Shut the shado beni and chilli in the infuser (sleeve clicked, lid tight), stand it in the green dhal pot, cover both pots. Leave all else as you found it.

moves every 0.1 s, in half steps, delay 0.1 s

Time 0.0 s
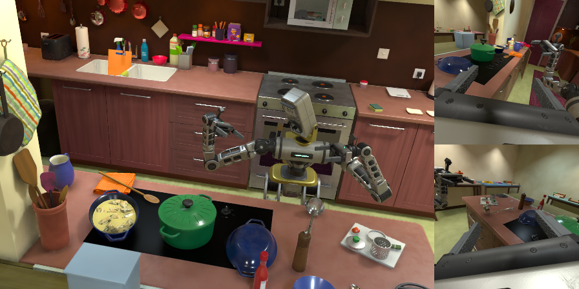C527 R533719694560507420427464442110e506787746 L632720663402507484484505599110e723778675

hold
R500498500 L500496500
R500488500e500488500 L500488500e500488500
R500476500e500476500 L500478500e500478500
R500466500e500466500 L500468500e500468500
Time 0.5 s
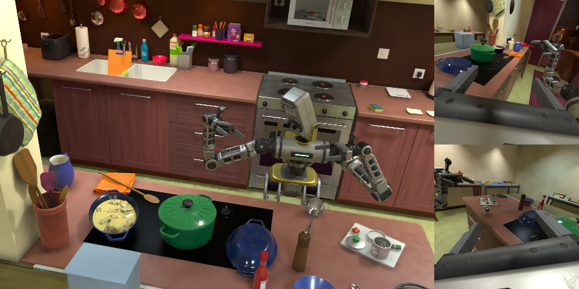C527 R533716694560507420427464442110e506784746 L632718663402507484484505599110e723776675

R500458500e498458500 L500458500e500458498
R500452500e496452502 L500452500e498452496
R500456500e498456502 L500456500e498458498
R500458500e500458502 L500458500e498458500
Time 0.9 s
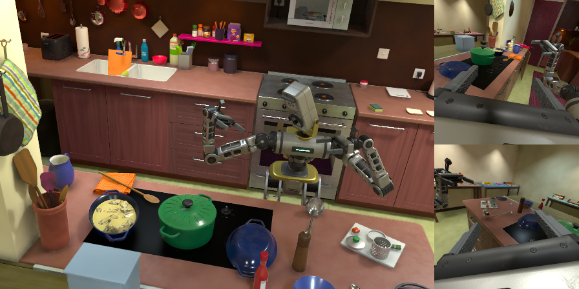C527 R533708694560507420427464442110e506776746 L632709663402507484484505599110e723768674

R500458500e502460500 L500458500e500458500
R500458500e500460498 L500458500e502458500
R500462500e500462498 L500462500e500462500
R500462500e500462500 L500462500e500462500
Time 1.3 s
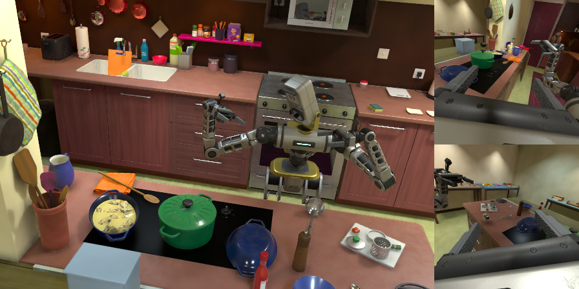C527 R533698694560507420427464442110e506767746 L632700663402507484484505599110e723759674

R500462500e500462500 L500462500e500462500
R500464500e500464500 L500462500e500462500
R500464500e502464500 L500464500e500464502
R500460500e500460500 L500460500e500460500
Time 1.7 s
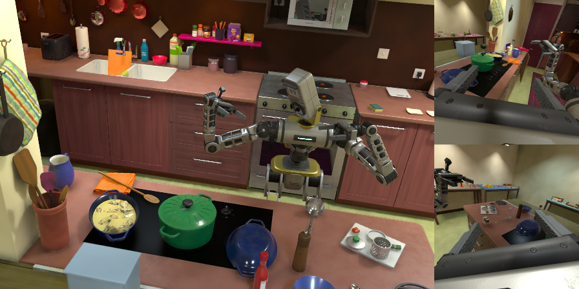C527 R533689694560507420427464442110e506757746 L632690663402507484484505599110e723749674

R500462500e500462500 L500462500e500462500
R500464500e500464500 L500464500e500464500
R500464500e502464500 L500466500e500464502
R500458500e500460500 L500460500e500460500
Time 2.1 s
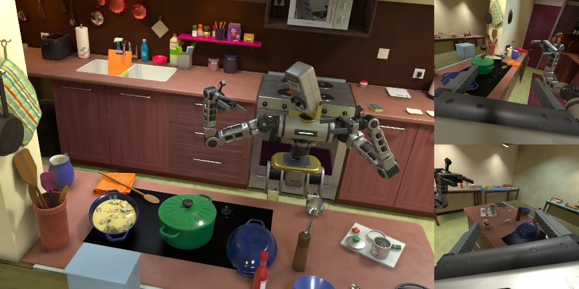C527 R533682694560507420427464442110e506751746 L632683663402507484484505599110e723743674

R500460500e500460500 L500458500e500460500
R500462500e502462500 L500462500e502462502
R500470500e504470496 L500470500e504466506
R500480500e504480496 L500478500e504476504
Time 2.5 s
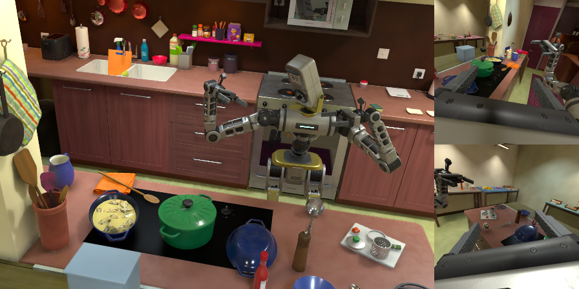C527 R533673694560507420427464442110e506740746 L632674663402507484484506599110e723732674

R500490500e502490498
hold
hold
hold
B500500509
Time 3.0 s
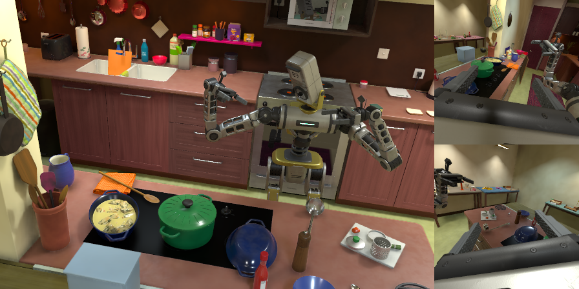C527 R533672694560507420427464442110e506739746 L632673663402507484484505599110e723731675

B500500525
R502500498 L502498500 B500500539
B500500542
L502500500 B500500534
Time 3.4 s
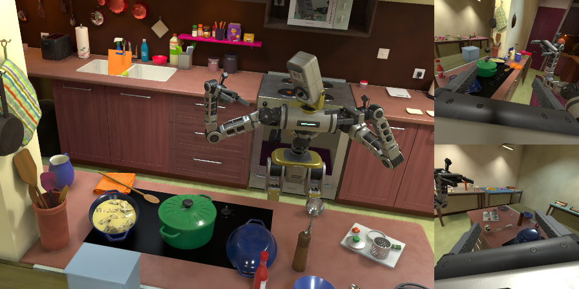C527 R539672686566507425432464436110e508739733 L640673663403507476476505597110e731731684

B501500516
R498498502 L498500500 B509500503
B522500498
B531500499
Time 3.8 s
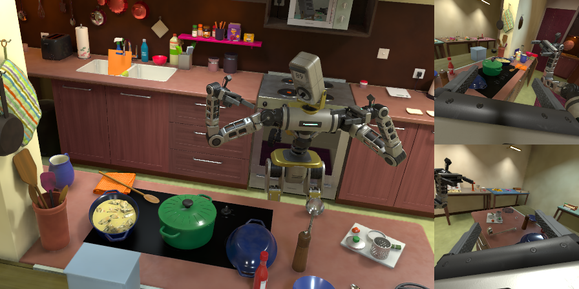C527 R542671681570507428435463433110e509739728 L644673663405507471471506596110e733731686

B529500500
R500500500 B515500500
B503500500
B499500500
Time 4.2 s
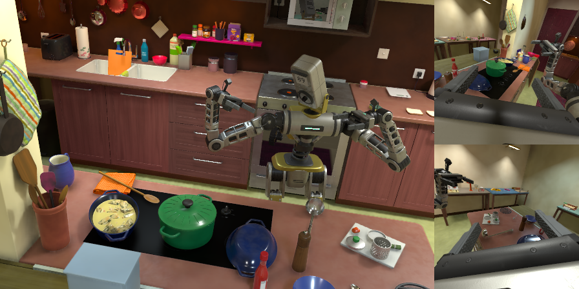C527 R542672668569507428435464433110e509739718 L644673650404507471472505596110e733731675

B501500500
B503500500
B504500500
B505500500
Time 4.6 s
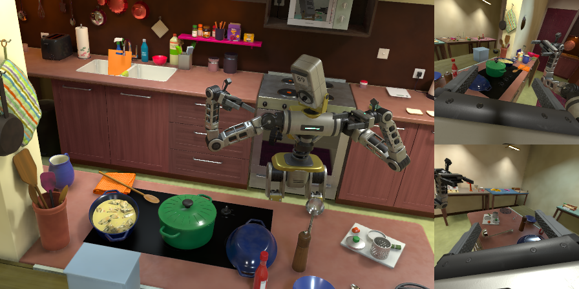C527 R542671669569507428435464433110e509739717 L644673651404507471472505596110e733731674

B506500500
B507500500
B507500500
B508500500
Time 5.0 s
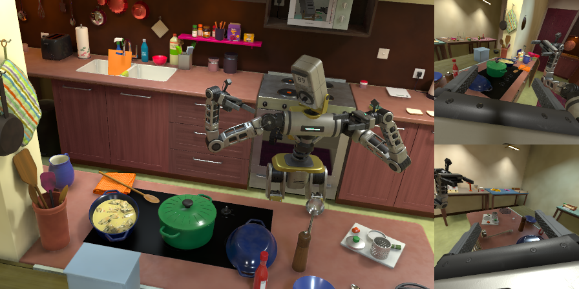C527 R542671667569507428435464433110e509739715 L644673649404507471472505596110e733731672

B508500500
B509500500
B510500500
B510500500
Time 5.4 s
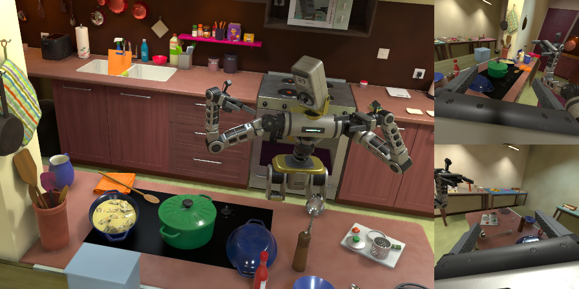C527 R542671663569507428435464433110e509739711 L644673645404507471472505596110e733731668

B510500500
B510500500
B511500500
B511500500
